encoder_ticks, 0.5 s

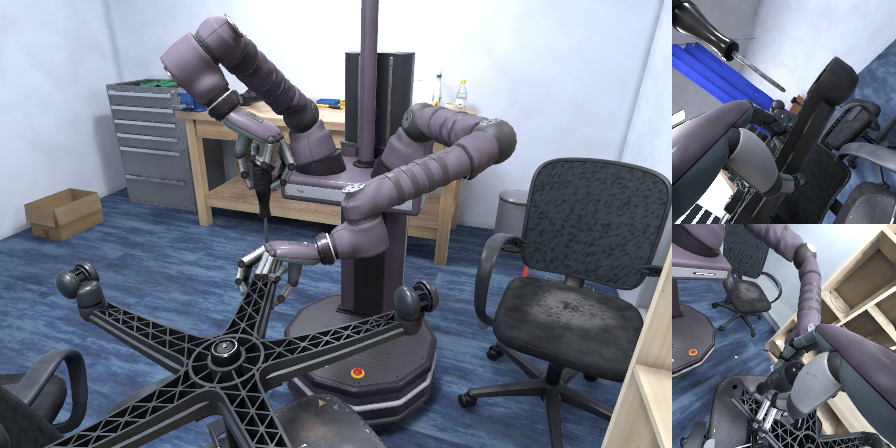R joints -4 51 34 53 -7 88 -83, 643 -15 1091, 0 0 -100, -40 91 0, 27, tips 15 20 140, 23 61 141, 6 63 140, -9 36 57, -23 36 52. L joints 38 71 60 89 -4 14 -100, 723 1 884, 45 -45 -77, -19 80 -57, 44, tips 16 -8 140, 24 -66 141, 6 -69 141, -9 -34 61, -22 -33 55. Torso joints 540. Camera 1365 404 1370, -86 -32 -41, -34 94 0
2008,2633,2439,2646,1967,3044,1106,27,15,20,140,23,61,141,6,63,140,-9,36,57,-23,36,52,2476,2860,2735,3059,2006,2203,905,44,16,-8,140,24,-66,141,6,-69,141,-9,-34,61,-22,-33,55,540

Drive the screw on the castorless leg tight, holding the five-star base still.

2008,2634,2439,2645,1967,3045,1106,13,18,53,129,21,44,135,5,46,133,-9,37,57,-23,36,52,2477,2861,2736,3058,2005,2204,904,29,17,-40,134,21,-49,135,6,-53,135,-9,-37,58,-23,-36,52,540
